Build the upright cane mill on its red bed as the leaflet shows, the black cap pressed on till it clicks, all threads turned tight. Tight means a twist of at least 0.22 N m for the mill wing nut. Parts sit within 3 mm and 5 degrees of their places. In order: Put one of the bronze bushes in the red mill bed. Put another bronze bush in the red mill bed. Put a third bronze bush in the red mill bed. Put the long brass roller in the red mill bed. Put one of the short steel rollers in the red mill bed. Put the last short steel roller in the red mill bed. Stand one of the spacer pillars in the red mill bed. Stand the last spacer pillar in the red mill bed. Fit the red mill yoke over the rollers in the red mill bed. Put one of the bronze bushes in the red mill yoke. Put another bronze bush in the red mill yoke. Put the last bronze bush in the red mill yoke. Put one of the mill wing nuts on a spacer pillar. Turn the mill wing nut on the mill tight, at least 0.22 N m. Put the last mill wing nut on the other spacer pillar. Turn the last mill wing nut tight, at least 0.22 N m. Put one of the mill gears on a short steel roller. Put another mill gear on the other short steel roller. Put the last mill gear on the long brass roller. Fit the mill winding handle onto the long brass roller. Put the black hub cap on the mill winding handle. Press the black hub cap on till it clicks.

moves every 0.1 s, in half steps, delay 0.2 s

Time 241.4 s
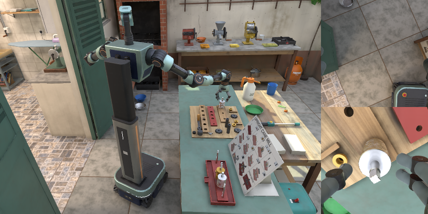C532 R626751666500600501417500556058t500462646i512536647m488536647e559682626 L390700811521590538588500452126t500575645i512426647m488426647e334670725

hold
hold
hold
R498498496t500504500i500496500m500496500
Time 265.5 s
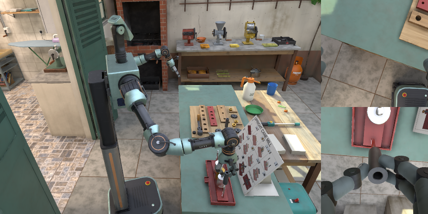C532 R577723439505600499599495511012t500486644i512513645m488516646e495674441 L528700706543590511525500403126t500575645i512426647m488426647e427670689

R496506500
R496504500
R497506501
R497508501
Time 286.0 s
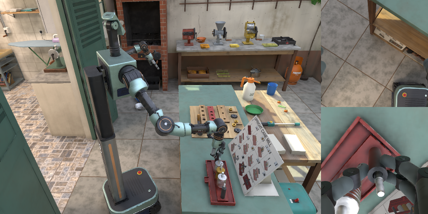C532 R581752501504600503575495566015t500484644i512516646m488518646e500684489 L477700751539590520546500411126t500575645i512426647m488426647e383670711

Rt500498500
hold
R498494499
R498470499m500499500
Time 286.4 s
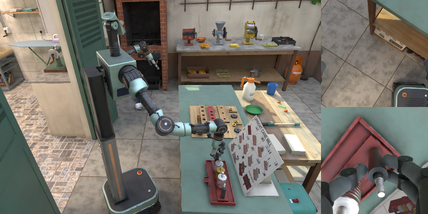C532 R581752501504600503575495566020t500482644i512518646m488520646e500684489 L477700751539590520546500411126t500575645i512426647m488426647e383670711

R498444499500502500500t500496500i500504500m500503500
R497424501500512500500t500486501i500514501m500512501
R498420506500528500500t500480501i500520501m500519501
R503436518501554503500t500483501
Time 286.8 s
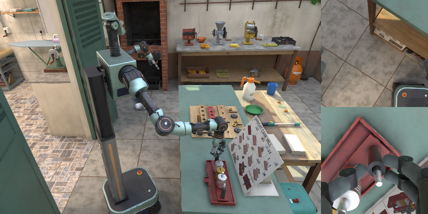C532 R581745501504600503576495565024t500480644i512520646m488521646e500680485 L477700751539590520546500411126t500575645i512426647m488426647e383670711

R508462533502578504500t500489500i500511500m500511500
R510484544502590504500t500495500
R512492548500592504500
R512496545500586504500
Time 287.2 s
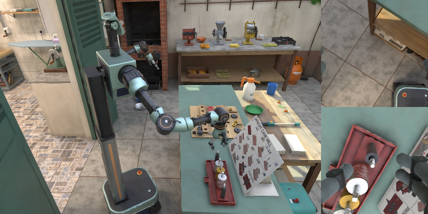C532 R582734505503600502596496528060t500461645i512538647m488538647e503680487 L477700751539590520546500411126t500575645i512426647m488426647e383670711

R509496539500578504500
R506498532498566503500
R504498524499550502500
R502498515499530502500
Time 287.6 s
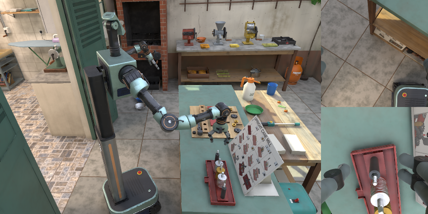C532 R585733514501600500595500469062t500460645i512539647m488539647e507684497 L477700751539590520546500411126t500575645i512426647m488426647e383670711

hold
R498500499500502500500
hold
L497498498 B500500501
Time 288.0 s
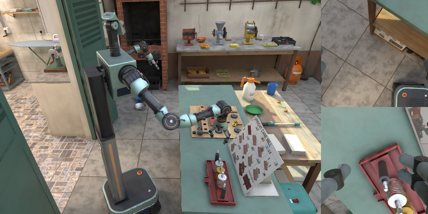C532 R585733517499600500588500452062t500460645i512539647m488539647e508685500 L477700751539590520546500411126t500575645i512426647m488426647e383670711

B505504509
B513512523
B522522540
R500496514 B529529554
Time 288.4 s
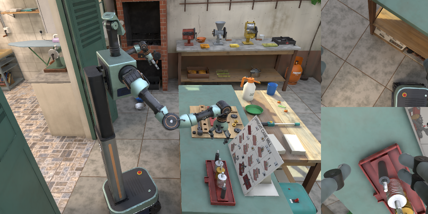C532 R586734518500600500588500453062t500460645i512539647m488539647e509685501 L476700752539590520547500412126t500575645i512426647m488426647e382670712

B535535565
B538538570
B538539572
B535537568
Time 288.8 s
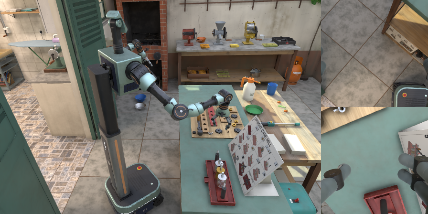C532 R599734568500600500595500469062t500460645i512539647m488539647e529685543 L451700779535590527561500421126t500575645i512426647m488426647e363670724

B532533562
B525525549
B518518536
B509509517
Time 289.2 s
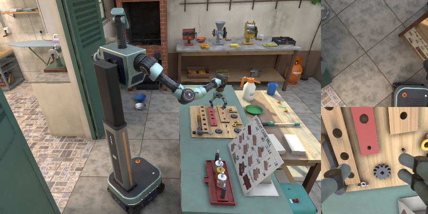C532 R603733623500600499599500487062t500460645i512539647m488539647e538685581 L418700803529590533575499434126t500575645i512426647m488426647e342669731

hold
hold
hold
hold
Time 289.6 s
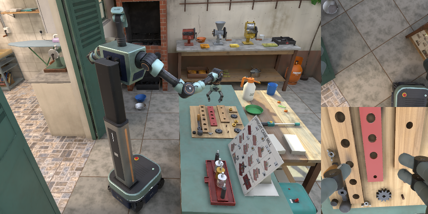C532 R602733637500600499600500492062t500460645i512539647m488539647e539685588 L409700807528590534578499438126t500575645i512426647m488426647e339669732

hold
hold
hold
hold
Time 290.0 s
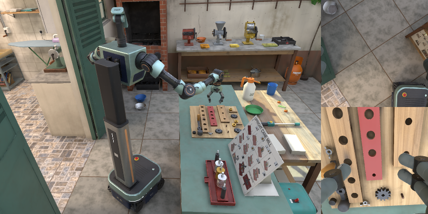C532 R603734636500600500600500492062t500460645i512539647m488539647e539685589 L409700806528590534578500438126t500575645i512426647m488426647e340670732

hold
hold
R514506504499500494500
R528518513499500487500
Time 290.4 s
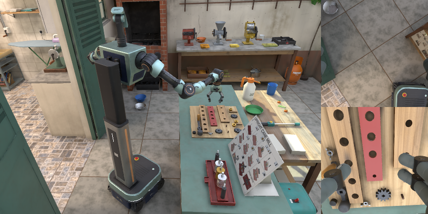C532 R603734636500600499600500492062t500460645i512539647m488539647e539685589 L409700806528590534578500438126t500575645i512426647m488426647e339669732

R532542517500498481500
R526566512501498477500
R516580505500498474500
R507582500500498474500
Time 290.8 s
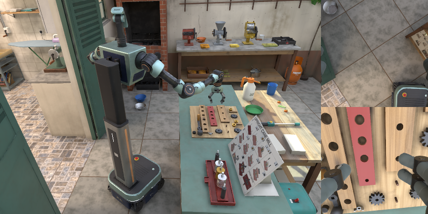C532 R608740639509600499599491493062t500460645i512539647m488539647e537688593 L409700807528590534578500438126t500575645i512426647m488426647e339670732

R501574498499498478500
R500556500500500486500
R499532502498500492500
R497510501
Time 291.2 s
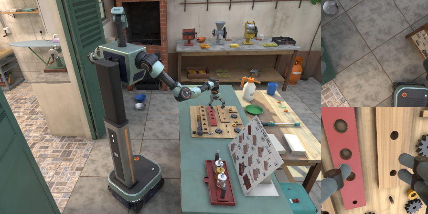C532 R610756639525597499597475494062t500460645i512539647m488539647e531695593 L409700806528590534578500438126t500575645i512426647m488426647e339669732

R499500497
hold
R499500497
R498516499503500499500
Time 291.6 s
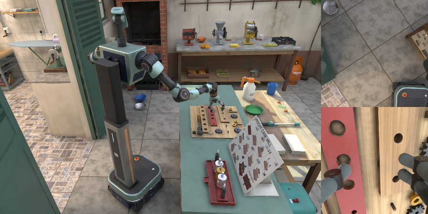C532 R610759639527596498596473494062t500460645i512539647m488539647e530695594 L409700807528590534578500438126t500575645i512426647m488426647e339670732

R498534499
R498538499
R498530499
R498516499
